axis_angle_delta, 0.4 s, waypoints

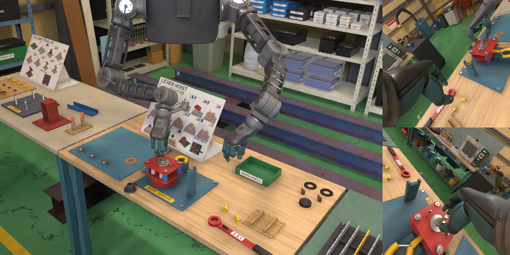R 502 -90 141, 0 3 -100, 95 -32 -1, 31, tips 15 24 124, 24 70 125, 6 70 125, -10 40 66. L 667 165 215, -1 0 -100, -32 95 1, 17, tips 15 -25 125, 15 -70 125, 6 -43 74, -10 -40 66. Base. Camera 1833 -68 947, -88 6 -46, 6 100 2

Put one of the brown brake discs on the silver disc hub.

right position: -0.1 0.0 2.3; rotation: -0.69 0.72 0.11 0.1; gripper: 3.1; thumb: 0.0 0.0 0.0; index: 0.0 0.1 0.0; middle: 0.0 0.0 0.0; ring: 0.0 0.0 0.0
left position: 0.0 0.0 0.0; thumb: 0.0 0.0 0.0; index: 0.0 0.1 0.0; middle: 0.0 0.0 0.0; ring: 0.0 0.0 0.0
base: 0.0 0.0 0.0
